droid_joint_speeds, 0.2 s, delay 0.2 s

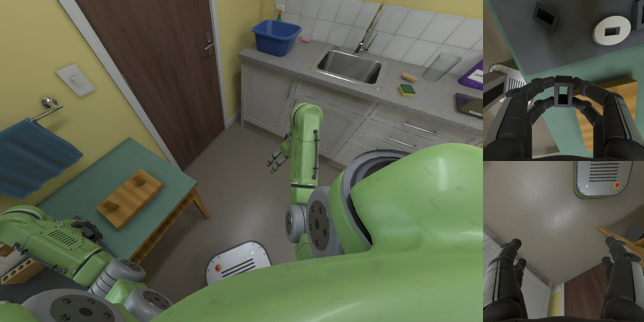R joints 26 -41 93 65 106 164 -10, 381 -341 218, 0 0 -100, 0 100 0, 126, tips 18 -74 147, 18 74 147, -18 74 147, -18 -74 147. L joints 43 -5 48 67 124 142 -80, 390 490 113, -1 1 -100, 95 32 0, 22, tips 18 19 145, 18 -19 146, -18 -19 145, -18 18 146. Torso joints 734. Base. Camera 98 -24 808, 51 -20 -84, -36 -93 0

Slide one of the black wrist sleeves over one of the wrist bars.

[0.00, 0.00, 0.00, 0.00, 0.00, 0.00, 0.00, 0.00, 0.000, 0.000, 0.000, 0.000, 0.000, 0.000, 0.000, 0.000, 0.000, 0.000, 0.000, 0.000, -0.34, 0.62, -0.24, -0.32, -0.10, 0.13, 0.70, 0.95, 0.000, 0.000, 0.000, 0.000, 0.000, 0.000, 0.000, 0.000, 0.000, 0.000, 0.000, 0.000, 0.000, 0.000, 0.000, 0.00]
